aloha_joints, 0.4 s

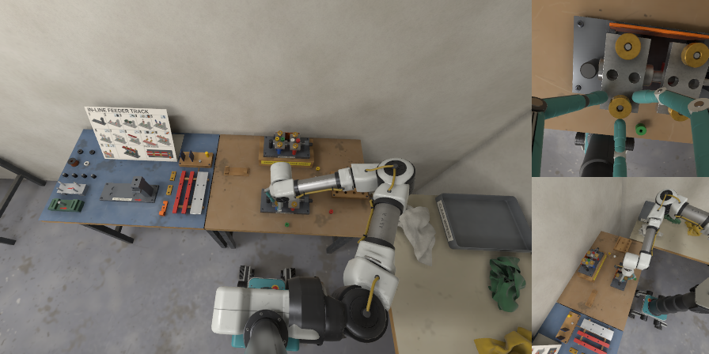R joints 91 29 -117 120 76 -67 -153, 448 -35 104, 0 0 -100, -39 -92 0, 35, tips 0 -24 199, 21 12 200, -21 12 199. Torso joints 483. Base. Camera 41 -3 1168, 45 3 -89, 5 -100 0
[1.582, 0.505, -2.038, 2.101, 1.330, -1.174, -2.669, 0.20, 0.000, -0.024, 0.199, 0.021, 0.012, 0.200, -0.021, 0.012, 0.199, 0.483, 0.000, 0.000, 0.000]

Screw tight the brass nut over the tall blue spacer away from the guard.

[1.583, 0.505, -2.039, 2.101, 1.331, -1.172, -2.706, 0.17, 0.000, -0.020, 0.199, 0.017, 0.009, 0.200, -0.018, 0.010, 0.199, 0.483, 0.000, 0.000, 0.000]
